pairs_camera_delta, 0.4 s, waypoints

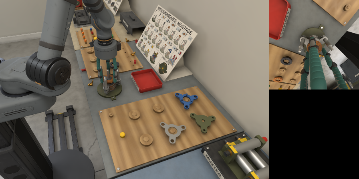R -131 -60 970, -2 73 68, 6 68 -73, 58. Base. Camera 1549, 1 -73 -68

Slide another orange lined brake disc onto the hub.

position x=+1 y=+8 z=+6 rotation rx=+0.1 ry=+0.0 rz=+0.0 grip=+11 | base forward=+0 left=+0 turn_left=+0.0
